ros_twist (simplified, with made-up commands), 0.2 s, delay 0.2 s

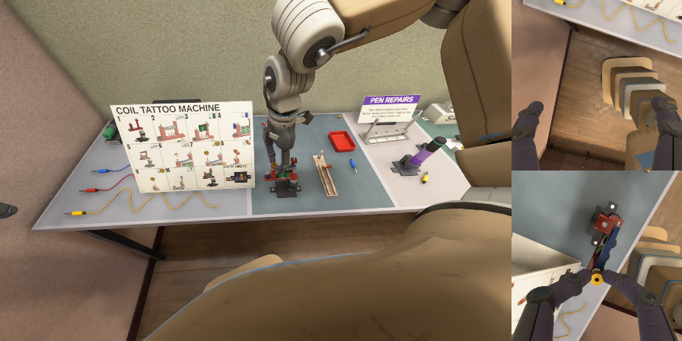R 343 -194 985, 0 0 -100, -100 -6 0, 10, tips 0 -13 146, 0 13 146. L 283 298 1166, 0 0 -100, 0 -100 0, 126, tips 0 75 146, 0 -74 147. Base. Camera 89 -28 1357, 55 -23 -81, -38 -92 0

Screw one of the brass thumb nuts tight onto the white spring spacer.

right_twist: {linear: {x: -0.007, y: 0.000, z: 0.000}, angular: {x: -0.02, y: 0.02, z: -2.03}}
right_gripper: {position: 0.000}
right_thumb: {thumb_x: 0.000, thumb_y: 0.000, thumb_z: 0.000}
right_index: {index_x: 0.000, index_y: 0.000, index_z: 0.000}
left_twist: {linear: {x: 0.000, y: 0.000, z: 0.000}, angular: {x: 0.00, y: 0.00, z: 0.00}}
left_gripper: {position: 0.126}
left_thumb: {thumb_x: 0.000, thumb_y: 0.000, thumb_z: 0.000}
left_index: {index_x: 0.000, index_y: 0.000, index_z: 0.000}
cmd_vel: {linear: {x: 0.000, y: 0.000}, angular: {z: 0.00}}
